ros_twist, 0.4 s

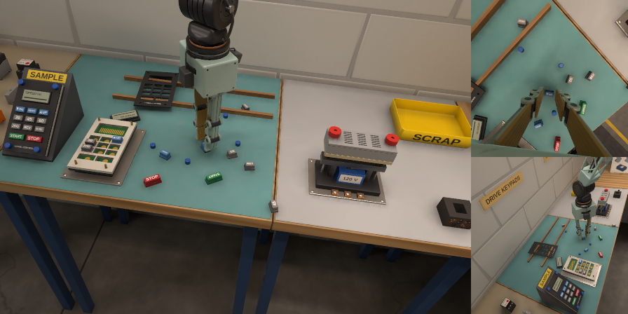R 662 -327 44, 0 0 -100, -79 -61 0, 33. Camera -35 -448 669, 71 5 -70, 13 -99 6

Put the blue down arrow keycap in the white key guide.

twist: {linear: {x: 0.000, y: 0.000, z: -0.018}, angular: {x: 0.01, y: 0.00, z: 0.00}}
gripper: {position: 0.016}
